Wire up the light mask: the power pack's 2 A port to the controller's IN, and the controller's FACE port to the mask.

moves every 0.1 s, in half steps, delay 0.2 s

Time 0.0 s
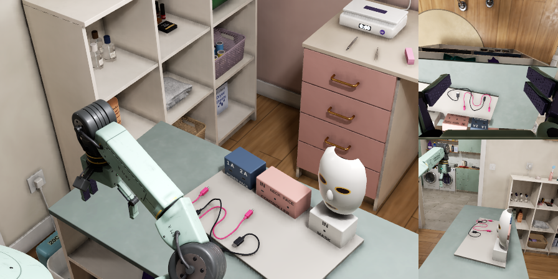C539 R433744498500600500417500555120e485726437

hold
B504498500
B514491500
B527482501
B539475501
B546471501
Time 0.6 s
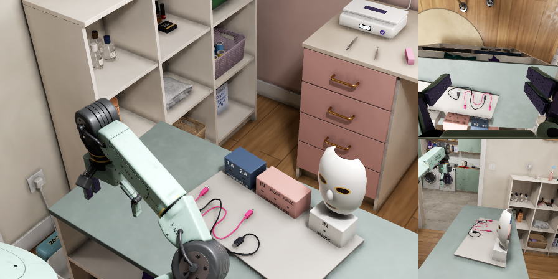C539 R437743499501600500417500555120e487726438

B548470501
B546472501
B538476501
B527483500
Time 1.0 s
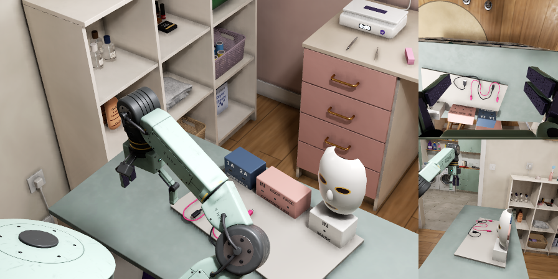C539 R458744509500600500416500555120e507726447

B513491500
hold
hold
hold
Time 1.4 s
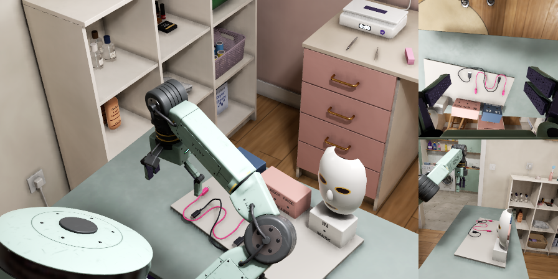C539 R469744514500600500416500555120e520726453

hold
hold
hold
R509510504500500500460
R519522507498502501460
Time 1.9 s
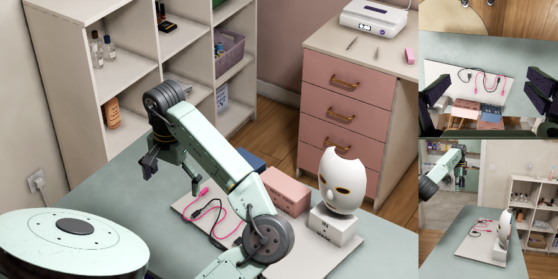C539 R468744514500600500416500555120e519726453

R537544514498502501460
R553562521498504501460
R566578527497504502460
R573586530497504502460
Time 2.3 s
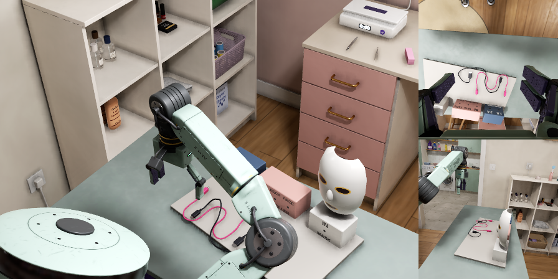C539 R472748515500600499417500555107e522729453

R576590530497506502460e532554487
R573590530497506502460e521528473
R573588530498504504460e516522476
R576588530499504503500
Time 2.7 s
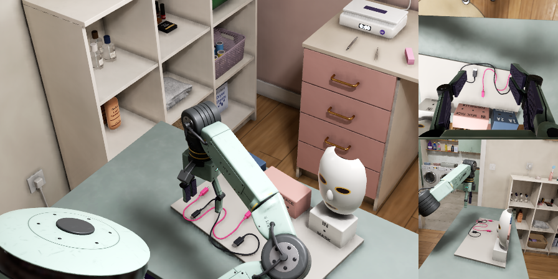C539 R487767521498600496419500558070e529741451

R572582528498504501500
R561572525498504501500e510524496
R542550518500504500500e500494493
R527528509
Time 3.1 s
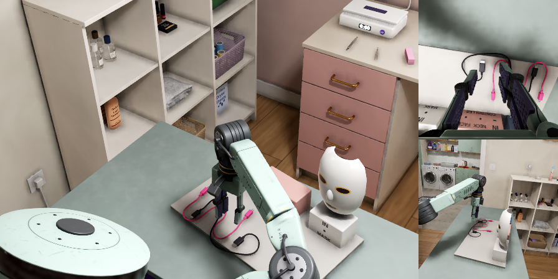C539 R503785527495600494421500561034e533749448

R512510504
R504504502500500500500
hold
hold
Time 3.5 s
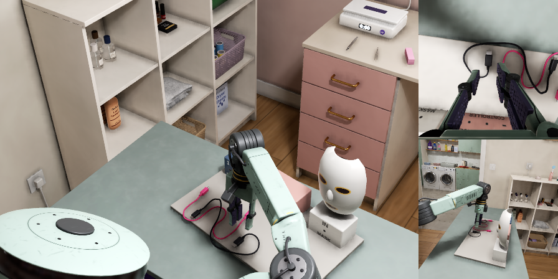C539 R509793530495600493422500562031e533749447

hold
hold
R499514498500506500496
R498530497500510500500
R498550497500510500500
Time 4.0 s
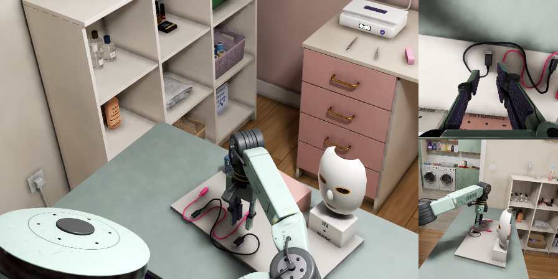C539 R509793530495600493422500562031e533749448

R497558495500506500500
R498550497
R499532498
R497516499
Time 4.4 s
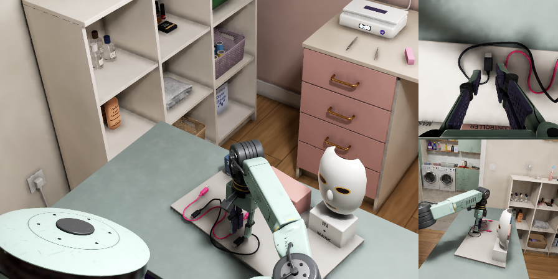C539 R509803529494600493426500567027e535753446

hold
hold
R500498500500500500473
hold
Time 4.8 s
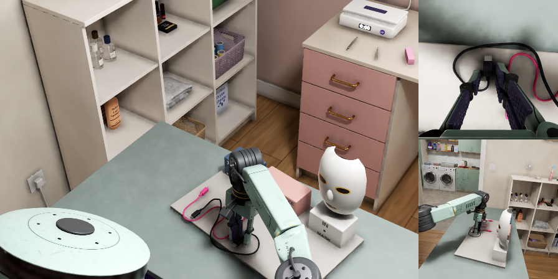C539 R508807529494600494426500567027e536755446

R500500500
hold
hold
hold
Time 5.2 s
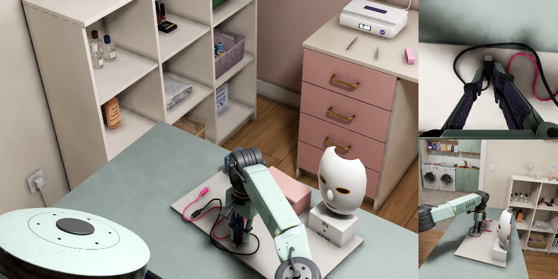C539 R508807529494600494426500567017e535755446

hold
hold
R500490504500508500500
R501478509500522500500
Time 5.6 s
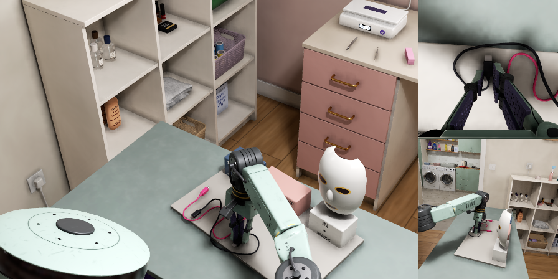C539 R508807529494600494426500567016e535755446

R498472520500544500500
R496472531500566500500
R494478539500584500500
R493482542500592500500
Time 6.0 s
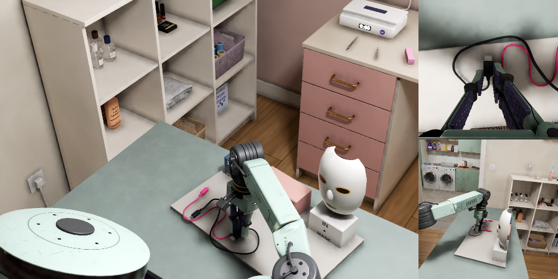C539 R508802532493600495443500582016e534752447

R493486542502596499500e482464516
R492490540503594501500e487480517
R492492540503594501500e492498521
R493496542501594502500e493504526
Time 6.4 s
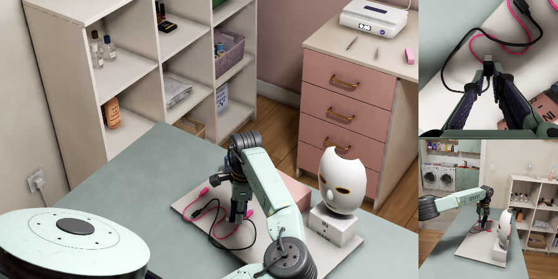C539 R507799541492600500508500600016e531746452

R492498540500594500500e492508529
R491498541500596500500e488500529
R491498541500596500500e487502532
R492500543500596500500e486504535
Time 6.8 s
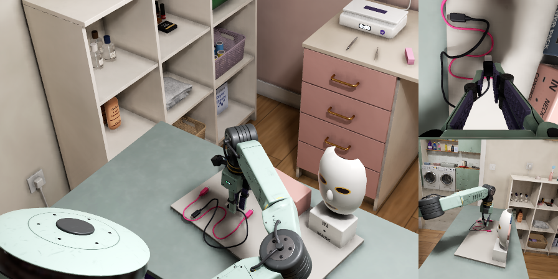C539 R505798550494600506570500571016e529746457

R492502543502596499500e482496535
R492502543502596499500e477492538
R493502542500594500500e477506543
R496504545501594502500e475508547
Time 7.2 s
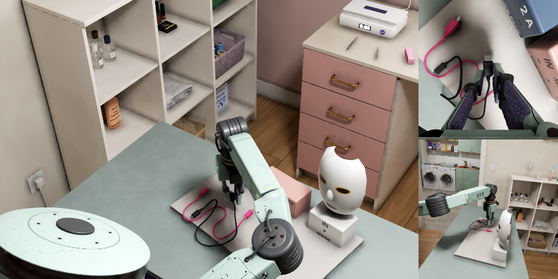C539 R503798559500600508600500508016e525746465

R498508546500588500500
R501506542502576499500
R502506534502556499500
R508504523502532499500
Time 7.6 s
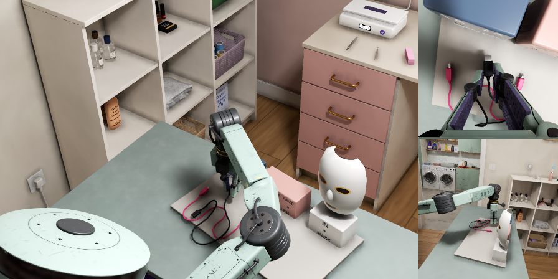C539 R503799569504600507583500444016e520746475

R506502513500516500500
hold
hold
hold
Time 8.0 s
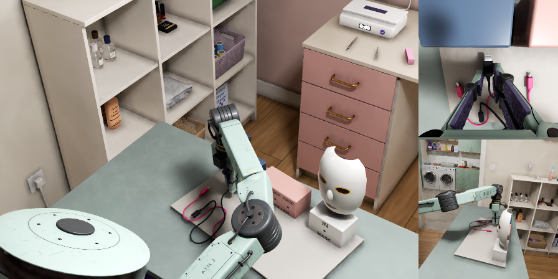C539 R503800573506600506569500427016e515746480

R505500504
R509502506
R510502508
R510500508
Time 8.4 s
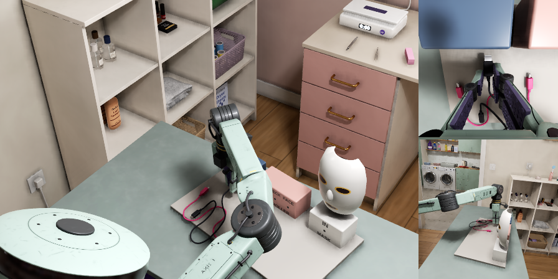C539 R504800573506600506569500428016e515746481

R508500509
R507502507
R507500507
R509500506502500499500
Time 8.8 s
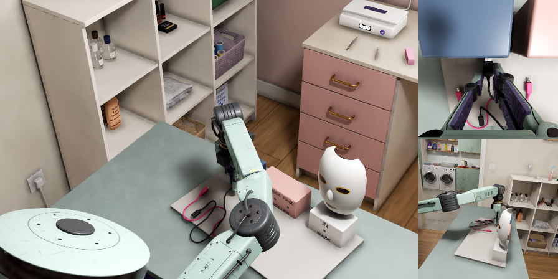C539 R506800575506600506569500428016e514747482

R510500508
R511500510
R512500511
R512500511
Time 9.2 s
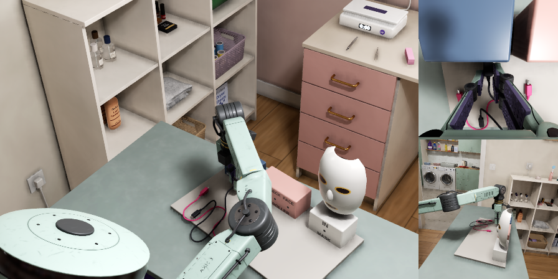C539 R507800576506600506569500428016e514748483

R510500508
hold
hold
R504502502
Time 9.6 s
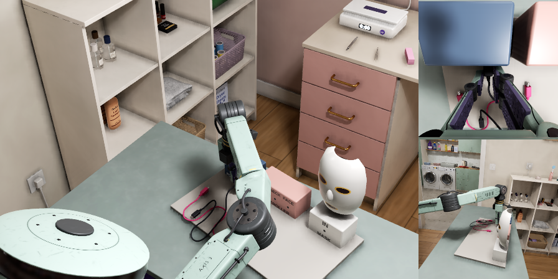C539 R508800577505600505569500428016e513748484

R499502498
R498500497
hold
hold
R500500500500500500500
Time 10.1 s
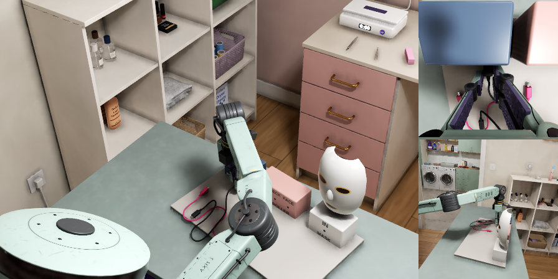C539 R508800577507600507569500428016e514748483

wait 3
R500500500500500500514
R499500498500500500510
hold
hold
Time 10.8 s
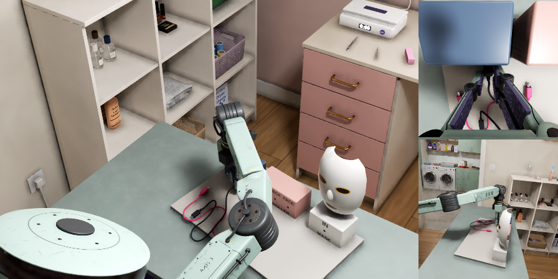C539 R507800577507600507569500428019e514748483

R497496499
R490490492498500501500
R475484483496498500500
R454480468492498498500
